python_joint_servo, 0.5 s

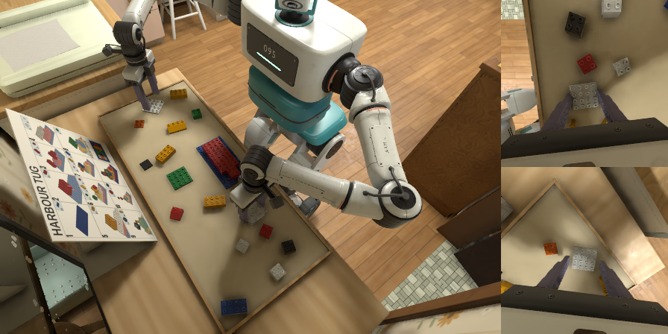R joints 102 69 -104 114 -87 86 -84, 407 -330 54, 0 0 -100, -79 -61 0, 74. L joints 78 57 -82 119 -97 92 -23, 393 233 25, 1 0 -100, 100 8 0, 63. Torso joints 266. Base. Camera 638 489 816, -36 -40 -84, -77 64 2
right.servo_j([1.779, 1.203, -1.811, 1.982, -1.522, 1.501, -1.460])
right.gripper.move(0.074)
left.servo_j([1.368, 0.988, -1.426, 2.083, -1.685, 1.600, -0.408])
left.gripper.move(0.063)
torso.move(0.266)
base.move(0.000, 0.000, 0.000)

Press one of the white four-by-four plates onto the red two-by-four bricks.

left.servo_j([1.437, 0.926, -1.374, 2.094, -1.593, 1.683, -0.362])
left.gripper.move(0.053)
